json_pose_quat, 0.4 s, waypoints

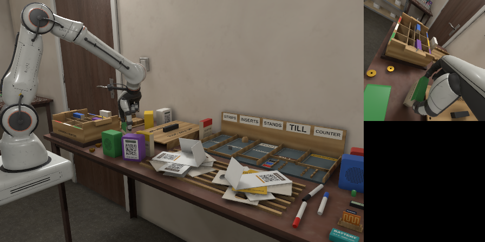R 533 -11 112, 0 0 -100, 41 91 0, 53, tips 21 16 177, 22 118 178, 9 63 89, -14 60 80, -31 59 73. Base. Camera -315 -1089 470, 74 63 -25, 64 -77 -2
{"arm": {"position": [0.533, -0.011, 0.112], "rotation": [0.001, 0.208, 0.978, 0.000], "gripper": 0.053, "thumb": [0.021, 0.016, 0.177], "index": [0.022, 0.118, 0.178], "middle": [0.009, 0.063, 0.089], "ring": [-0.014, 0.060, 0.080], "little": [-0.031, 0.059, 0.073]}, "base": [0.000, 0.000, 0.000]}

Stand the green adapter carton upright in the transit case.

{"arm": {"position": [0.534, -0.011, 0.112], "rotation": [0.005, 0.211, 0.977, 0.000], "gripper": 0.037, "thumb": [0.022, 0.027, 0.176], "index": [0.022, 0.108, 0.177], "middle": [0.009, 0.064, 0.089], "ring": [-0.014, 0.061, 0.079], "little": [-0.030, 0.059, 0.073]}}
